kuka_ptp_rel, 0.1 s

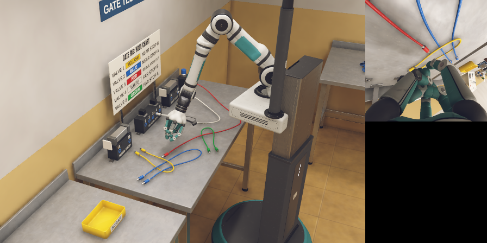R joints -32 39 124 -77 -25 31, 426 356 944, 8 54 -84, 11 83 55, 20, tips 0 23 110, 14 -4 146, -16 -17 83, 4 -7 128, -13 -4 147. Torso joints 812. Base. Camera -714 1765 2131, 51 -69 -52, -80 -60 0

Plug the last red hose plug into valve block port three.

PTP_REL {A1 -0.29, A2 0.55, A3 -0.22, A4 0.70, A5 -0.09, A6 -0.87}
GRIP(31.4)
